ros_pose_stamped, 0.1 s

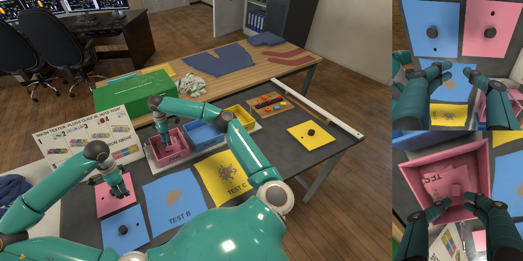R 606 -19 119, 0 0 -100, -98 18 0, 23, tips 0 -20 145, 12 20 146, -12 19 146. L 404 220 165, 0 0 -100, 100 0 0, 20, tips 0 19 145, 12 -18 147, -12 -18 146. Base. Camera -85 67 850, 66 -24 -71, -42 -90 -9
right_pose: {position: {x: 0.6064, y: -0.0193, z: 0.1188}, orientation: {x: -0.638, y: 0.770, z: 0.002, w: 0.001}}
right_gripper: {position: 0.0227}
right_thumb: {thumb_x: 0.0000, thumb_y: -0.0205, thumb_z: 0.1450}
right_index: {index_x: 0.0115, index_y: 0.0195, index_z: 0.1461}
right_middle: {middle_x: -0.0115, middle_y: 0.0191, middle_z: 0.1461}
left_pose: {position: {x: 0.4040, y: 0.2204, z: 0.1650}, orientation: {x: 0.706, y: 0.708, z: 0.002, w: 0.001}}
left_gripper: {position: 0.0199}
left_thumb: {thumb_x: 0.0000, thumb_y: 0.0189, thumb_z: 0.1454}
left_index: {index_x: 0.0115, index_y: -0.0182, index_z: 0.1466}
left_middle: {middle_x: -0.0115, middle_y: -0.0181, middle_z: 0.1462}
base: {forward: 0.0000, left: 0.0000, turn_left: 0.000}

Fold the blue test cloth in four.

right_pose: {position: {x: 0.6032, y: -0.0192, z: 0.1298}, orientation: {x: -0.645, y: 0.764, z: 0.000, w: -0.003}}
right_gripper: {position: 0.0244}
right_thumb: {thumb_x: 0.0000, thumb_y: -0.0213, thumb_z: 0.1456}
right_index: {index_x: 0.0115, index_y: 0.0207, index_z: 0.1464}
right_middle: {middle_x: -0.0115, middle_y: 0.0199, middle_z: 0.1464}
left_pose: {position: {x: 0.4041, y: 0.2205, z: 0.1649}, orientation: {x: 0.706, y: 0.708, z: 0.002, w: 0.001}}
left_gripper: {position: 0.0202}
left_thumb: {thumb_x: 0.0000, thumb_y: 0.0196, thumb_z: 0.1456}
left_index: {index_x: 0.0115, index_y: -0.0182, index_z: 0.1468}
left_middle: {middle_x: -0.0115, middle_y: -0.0185, middle_z: 0.1461}
base: {forward: -0.0001, left: -0.0002, turn_left: 0.000}
